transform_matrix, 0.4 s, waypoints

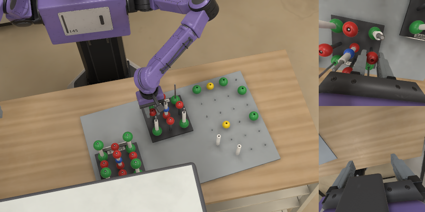R 528 -363 1089, 0 0 -100, 0 -100 0, 94. L 505 214 905, 14 2 -99, 17 -99 0, 29. Base. Camera 1349 203 2542, -47 2 -88, 12 99 -4
right matrix: 1.000 0.000 0.000 0.528 0.000 -1.000 0.000 -0.363 0.000 0.000 -1.000 1.089; gripper: 0.094
left matrix: 0.976 0.168 0.137 0.505 0.167 -0.986 0.023 0.214 0.139 0.001 -0.990 0.905; gripper: 0.029
base: 0.000 0.000 0.000

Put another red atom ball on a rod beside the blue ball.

left matrix: 0.976 0.169 0.137 0.504 0.168 -0.986 0.022 0.214 0.139 0.002 -0.990 0.904; gripper: 0.040
